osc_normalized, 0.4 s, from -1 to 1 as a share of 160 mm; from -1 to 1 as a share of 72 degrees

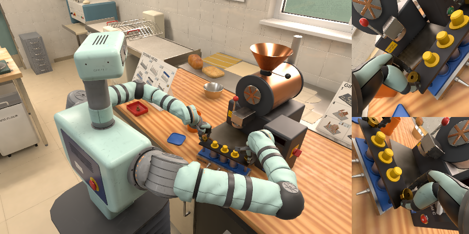R 505 -251 126, -1 -1 -100, 83 55 -2, 13, tips 10 21 104, 13 58 105, 6 37 56. L 477 -31 126, 0 1 -100, -100 10 0, 13, tips 14 -22 104, 13 -58 105, 6 -36 55. Base. Camera -247 -559 870, 58 58 -57, 70 -71 -1

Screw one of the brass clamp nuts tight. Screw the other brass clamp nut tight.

[0.005, 0.001, -0.001, 0.000, -0.006, -0.651, 1.00, 0.007, 0.005, -0.005, 0.000, 0.000, 0.000, 0.000, 0.000, -0.009, -0.002, 0.000, -0.002, 0.002, 0.005, -0.652, 1.00, 0.000, 0.000, 0.000, 0.000, 0.000, 0.000, 0.000, -0.007, -0.009, 0.000, 0.000, 0.000]
